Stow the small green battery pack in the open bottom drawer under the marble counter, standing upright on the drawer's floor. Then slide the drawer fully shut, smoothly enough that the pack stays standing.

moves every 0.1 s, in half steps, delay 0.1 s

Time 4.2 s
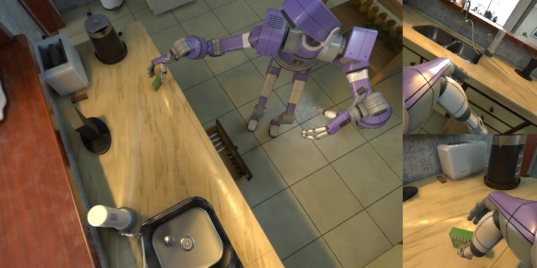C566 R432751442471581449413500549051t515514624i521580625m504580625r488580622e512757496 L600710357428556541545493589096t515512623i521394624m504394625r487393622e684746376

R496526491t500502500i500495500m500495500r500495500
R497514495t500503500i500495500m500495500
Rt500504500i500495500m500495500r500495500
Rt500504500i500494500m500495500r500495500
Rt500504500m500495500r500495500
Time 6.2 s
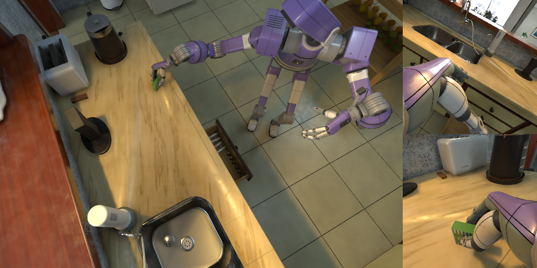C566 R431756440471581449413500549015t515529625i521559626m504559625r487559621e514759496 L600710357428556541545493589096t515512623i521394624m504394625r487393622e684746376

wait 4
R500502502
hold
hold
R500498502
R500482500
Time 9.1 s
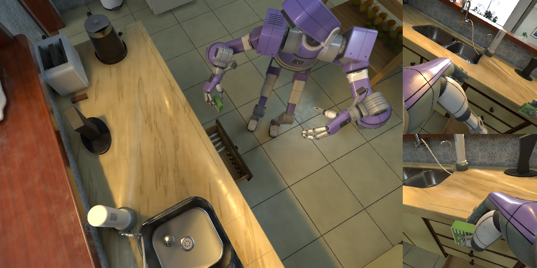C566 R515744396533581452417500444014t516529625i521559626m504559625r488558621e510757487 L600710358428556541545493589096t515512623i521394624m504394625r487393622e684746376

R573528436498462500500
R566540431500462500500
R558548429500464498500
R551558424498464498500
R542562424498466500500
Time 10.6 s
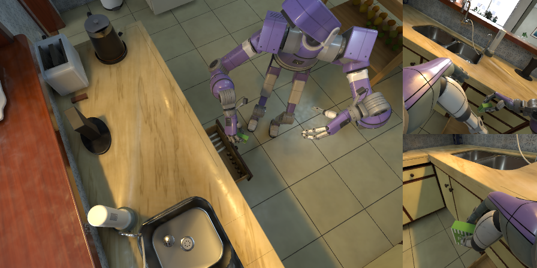C566 R540769364554581477461500408014t515529625i521559626m504559625r488558621e515764464 L600710357428556541545493589096t515512623i521394624m504394625r487393622e684746376

R500518500e500518498 L500518500e504516499
R500526500e498524498 L500526500e505524497
R500532500e498530498 L500532498e503530496
R500538500e498536500 L500538498e503536496
R500546500500500498500e498540500 L500546500e505542497
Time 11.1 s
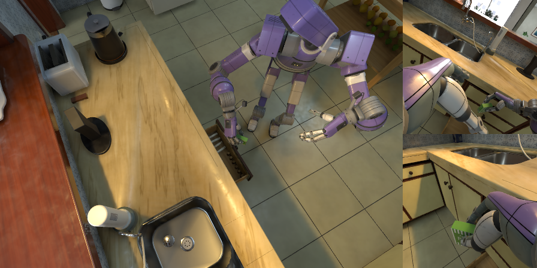C566 R540777364554581477461500408014t515529625i521559626m504559625r488558621e515771465 L600718357428556541545493589096t515512623i521394624m504394625r487393622e685753376

R500554500e500546502 L498556500502500500500e506550499
R500552500e500544500 L498552500e505546497
R500546500e498542500 L500546500e503544496
R498542500e496538499 L502542500e503542494
R500542500e496540497 L500542500e501542494
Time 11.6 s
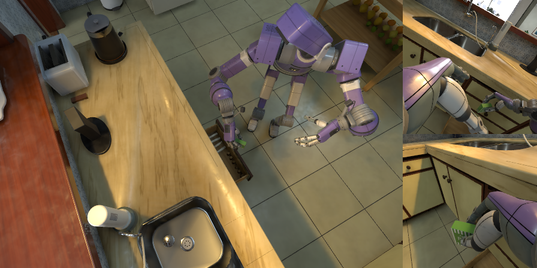C566 R540789364555581478461500408014t515529625i521559626m504559625r488558621e515781465 L600731357428555541545492589096t515512623i521394624m504394625r487393622e686763375

R500538500502500500500e497540495 L500538498e499538492
R500540500e496540497 L500542498e501540492
R500540500e494540499 L500542500e501542492
R500542500e496542499 L500542500e499542492
R500542500e496542499 L500542500e500542490
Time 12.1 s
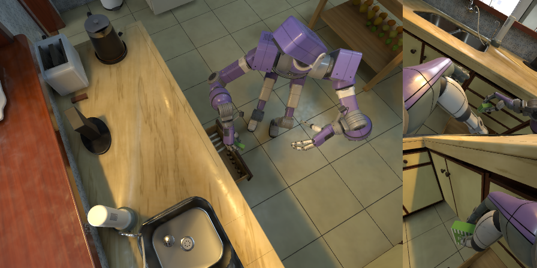C566 R540801364554581478461501408014t515529625i521559626m504559625r488558621e514792465 L600742357428555541545492589096t515512623i521394624m504394625r487393622e687775374

R500538498e494540499 L500538500e500538488
R498540500e494542499 L500542500e502540488
R500540500e494544499 L500542500e500542488
R500542500e494544499 L500542500e498542487
R500544500e494544499 L500544500e500544488
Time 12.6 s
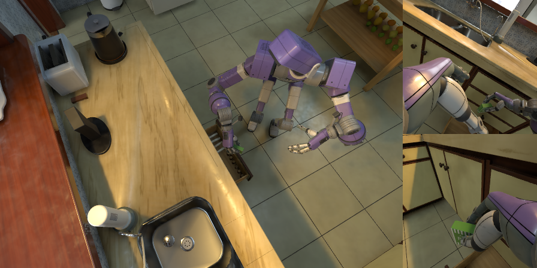C566 R540814363555581478461501408014t515529625i521559626m504559625r488558621e512807464 L600755357428555541545492589096t515512623i521394624m504394625r487393622e687789370

R500540500e492542499 L500540500e500540488
R500540500e492542497 L500538500e499540486
R500540500e492544497 L500542500e499542486
R500536498e492542497 L500540500e499540486
R500540500e492542499 L500542500e501540486
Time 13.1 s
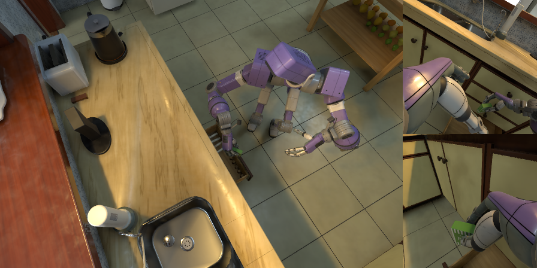C566 R540823363555581478461501408014t515529625i521559626m504559625r488558621e510816464 L599765357428555541545492589096t515512623i521394624m504394625r487393622e687799367

R500542500e492542501 L500540500e503540486
R500540500e492540501 L500540500e501540486
R500538500e492540499 L500538502e501538486
R500536500498500500500e492538501 L500538502e503536486
R500536500e492538501 L502538502e504536487
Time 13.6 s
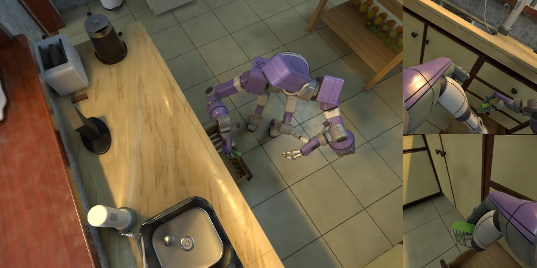C566 R540834363555581478461501408014t515529625i521559626m504559625r488558621e508827463 L599776357428555541545492589096t515512623i521394624m504394625r487393622e687810364

R500532500e490536498 L502534502498500500500e503532486
R500524502e492528499 L500524502e502524488
R500518502e494516501 L500516502e503514492
L502510500e506508499
Le506502501
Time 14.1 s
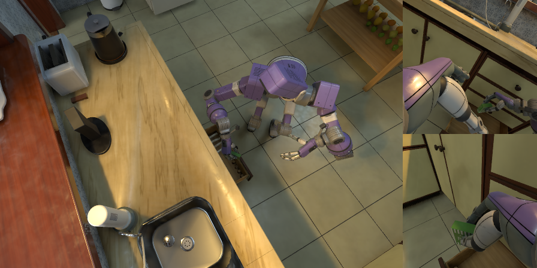C566 R540841364555581477461500408014t515529625i521559626m504559625r488558621e506835463 L600783357428556541545493589096t515512623i521394624m504394625r487393622e688817361

L500502500
R500502500
hold
hold
R498518500
R496540497
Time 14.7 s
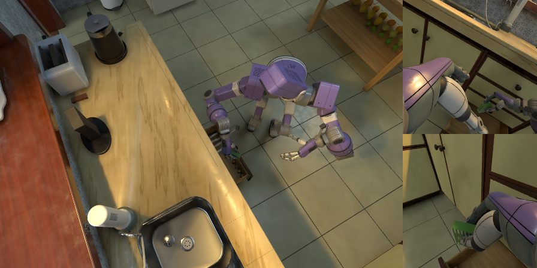C566 R540843364555581477461500408014t515529625i521559626m504559625r488558621e506836464 L600783357428556541545493589096t515512623i521394624m504394625r487393622e689817361

R494562497
R492576497500500502500
R491590496
R489598494
R489602494
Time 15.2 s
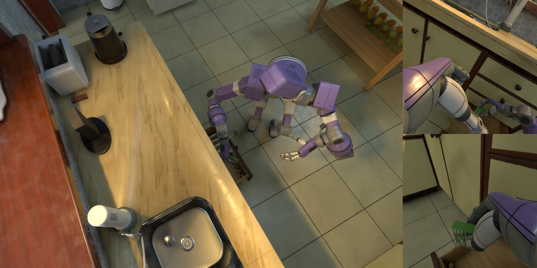C566 R538862363554581478462500408014t515529625i521559626m504559625r488558621e511841468 L600783357428556541545493589096t515512623i521394624m504394625r487393622e689817361

R489602494
R489600496m501495498r500496498
R489600496500500500500
R489600494
R489598494
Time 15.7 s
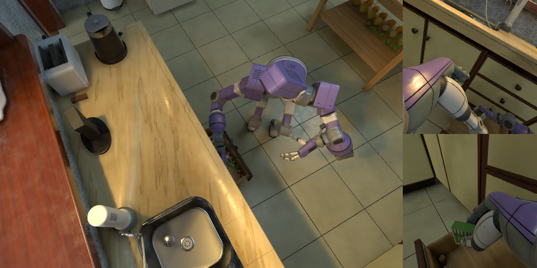C566 R535890361555581478462500408014t515529625i521559626m504559625r487558621e518848470 L600783357428556541545493589096t515512623i521394624m504394625r487393622e689817361

R491600496
R491600496
R492598497
R496594497
R498582500
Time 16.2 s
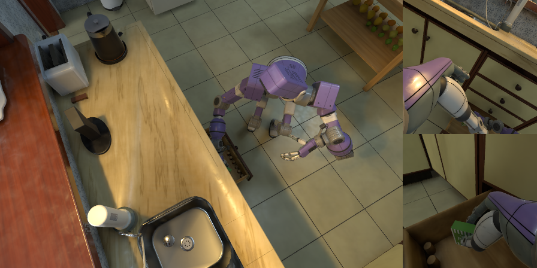C566 R533917360555581478462500408015t515529625i521559626m505559625r487558621e524854464 L600783357428556541545493589096t515512623i521394624m504394625r487393622e689817361

R498568500
R498548500
R500534500
R500526502
R500520500t500517495i499489496m500497499r500498499
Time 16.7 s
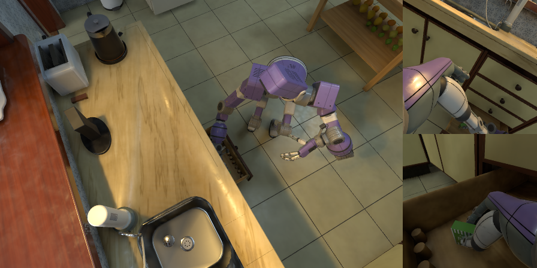C566 R533932360555581478462500408015t515529625i521559626m505559625r487558621e531858456 L600783357428556541545493589096t515512623i521394624m504394625r487393622e689817361

R498512500t500506499i500496499m500499500r500499500
R500504500t500499500i500501500m500501500r500501500
Rt500499500i500501500m500501500r500501500
Rt500499500i500502500m500502500r500502500
Rt500498500i500502500m500503500r500503500
Rt500495500i500507500m500507500r500507500
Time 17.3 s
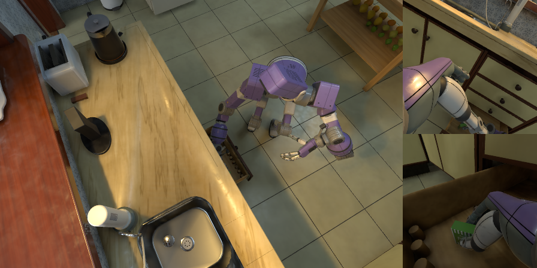C566 R533934360554581478462500408020t515526625i521561626m504561626r487560621e532859455 L600783357428556541545493589096t515512623i521394624m504394625r487393622e689817361

Rt500492499i500511499m500510500r500510500
Rt500496499i500509499r500509500
Rt500500499
Rt500502500
hold
hold
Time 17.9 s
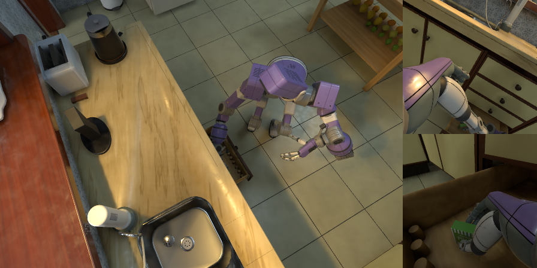C566 R533934360554581478462500408034t516522624i521571625m504571626r487571621e532859455 L600783357428556541545493589096t515512623i521394624m504394625r487393622e689817361

hold
R500482500t499494500i500506500m500506500r500507501
R502460502m500507500
R503436507
R507418507498498502500i500502500
R515406509497496506500t500499500
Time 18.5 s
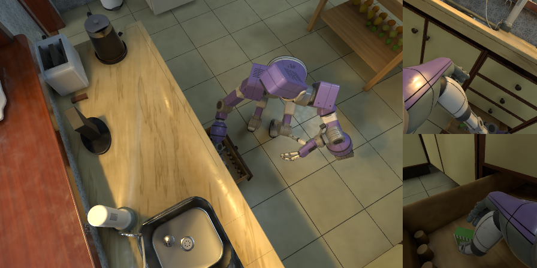C566 R533923361554581477462500408046t515517624i521577625m504578626r487578622e526855463 L600783357428556541545493589096t515512623i521394624m504394625r487393622e689817361

R522402512494494509500
R529402520492492513500
R532410534491488517500
R536434559490486521500
R540460581487484524500
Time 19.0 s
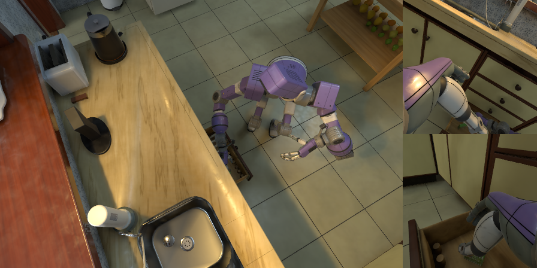C566 R539900366546585476468490406047t515516624i521577625m504578626r487578622e522851474 L600783357428556541545493589096t515512623i521394624m504394625r487393622e689817361

R540482595485484524500
R539496601485484524500
R536502602487484524500
R536502602487484526500
R536502602487484526500
